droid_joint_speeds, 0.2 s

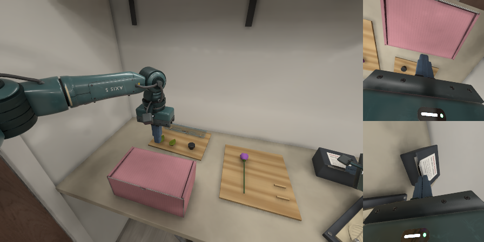R joints 96 85 -124 94 -151 31 -11, 508 -586 100, 71 -34 -62, 56 -26 78, 0. L joints 100 19 -100 72 -79 87 35, 547 94 196, -1 0 -100, 27 96 0, 0. Torso joints 377. Base. Camera 118 2 546, 84 2 -54, 2 -100 0

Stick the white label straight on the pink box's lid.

[0.25, -0.01, 0.17, -0.11, 0.70, 0.15, -0.77, 1.00, 0.00, 0.00, 0.00, -0.01, 0.00, 0.00, 0.00, 1.00, 0.001, 0.000, 0.000, 0.00]
